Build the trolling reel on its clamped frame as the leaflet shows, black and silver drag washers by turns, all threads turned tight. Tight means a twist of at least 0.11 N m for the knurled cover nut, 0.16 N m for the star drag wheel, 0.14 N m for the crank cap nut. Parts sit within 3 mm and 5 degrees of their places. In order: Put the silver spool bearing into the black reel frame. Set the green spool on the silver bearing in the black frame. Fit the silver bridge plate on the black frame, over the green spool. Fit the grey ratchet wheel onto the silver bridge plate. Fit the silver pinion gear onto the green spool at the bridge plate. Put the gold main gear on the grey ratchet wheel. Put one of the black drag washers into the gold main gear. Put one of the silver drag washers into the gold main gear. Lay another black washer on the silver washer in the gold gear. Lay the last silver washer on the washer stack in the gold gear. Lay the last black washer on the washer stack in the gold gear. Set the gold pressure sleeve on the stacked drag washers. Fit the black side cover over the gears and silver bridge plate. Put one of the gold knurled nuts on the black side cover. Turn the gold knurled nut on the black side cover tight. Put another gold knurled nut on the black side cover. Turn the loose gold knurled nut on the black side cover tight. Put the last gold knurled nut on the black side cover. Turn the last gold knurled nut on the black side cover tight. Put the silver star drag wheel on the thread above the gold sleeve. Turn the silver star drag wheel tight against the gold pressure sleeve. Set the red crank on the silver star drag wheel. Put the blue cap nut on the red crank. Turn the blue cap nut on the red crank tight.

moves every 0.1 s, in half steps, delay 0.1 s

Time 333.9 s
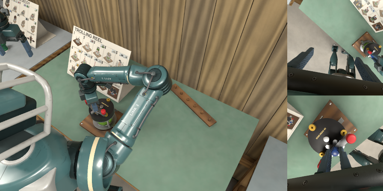C550 R436708404500600500515500401021e504637378 L363648428500600500599500489110e314613376

R503502501500526500500
hold
hold
R503502501499452498510e501502502
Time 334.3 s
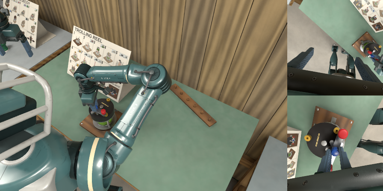C550 R436708404500600500494500400021e504637378 L363648428500600500599500489110e314613376

R503502501500406500508
R503500501500384500500
R500500500500384500500
R500500500500382500500
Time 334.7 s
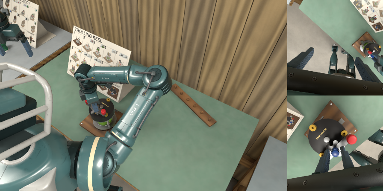C550 R436708404500600500555500417029e505640379 L364648428500600500599500489110e314613376

R500500500500384500500e503514503
R500500500500384500500
R500500500500384500500
R500500500500384500500
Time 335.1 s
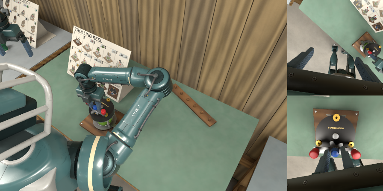C550 R436708404500600500599500486029e506644380 L363648428500600500599500489110e314613376

R500500500500384500500
R500500500500386500500
R500500500500384500500e499514504
R500500500500384500500
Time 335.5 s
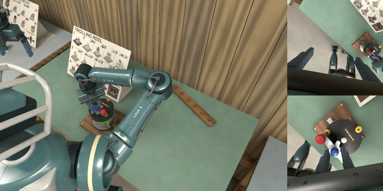C550 R436708404500600500576500565029e507648381 L363648428500600500599500489110e314613376

R500500500500384500500
R500502500499382498500
R500502500497384499500e499512504
R497500499498384501500
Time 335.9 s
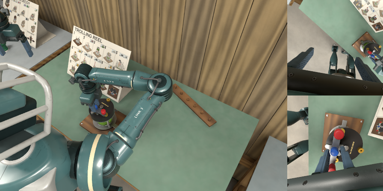C550 R436708404500600500501500600029e507651382 L363648428500600500599500489110e314613376

R499498498500386500500
R500500500500384500500
R501500502500384500500e499510503
R500502500498384501500
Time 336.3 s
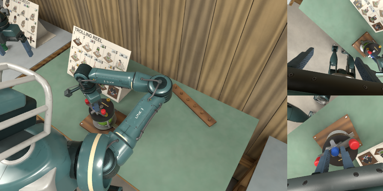C550 R436708404500600500426500568029e507654382 L363648428500600500599500489110e314613376

R500500500498384501500
R500500500500384500500
R500500500500384500500e502504499
R500500500500384500500
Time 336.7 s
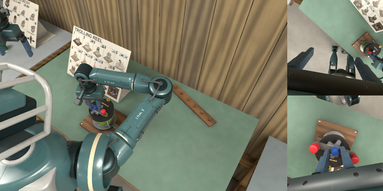C550 R436708404500600500400500491029e507657383 L363648428500600500599500489110e314613376

R500500500500390500500
R500500500500430500500
R500500500
hold
